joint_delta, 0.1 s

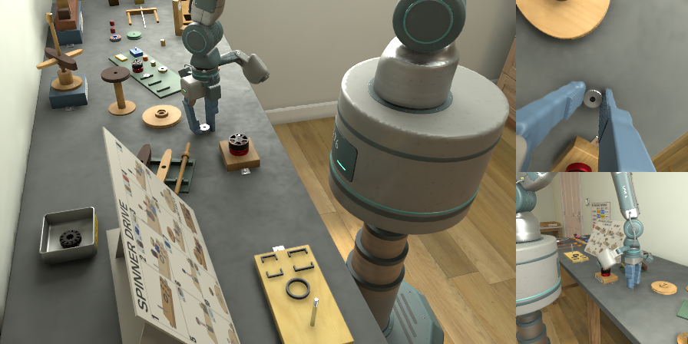R joints 29 50 115 0 15 -145, 440 -232 12, -1 0 -100, -90 -43 0, 27. Torso joints 260. Base. Camera 501 797 704, -14 -76 -64, -99 17 2

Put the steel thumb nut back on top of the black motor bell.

R500503498504500496474
